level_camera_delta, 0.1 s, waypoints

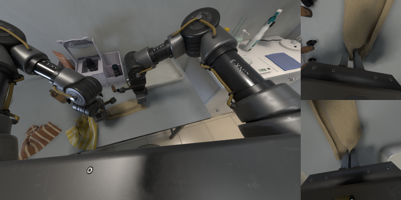R -61 545 329, 0 100 0, -32 0 95, 4. L -265 541 249, -10 95 29, 31 31 -90, 15. Base. Head -5 58. Camera 559, 0 85 53, 100 0 0

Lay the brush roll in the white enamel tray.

R499501500501500500498 L502501499511501503501 B500500499 E496498
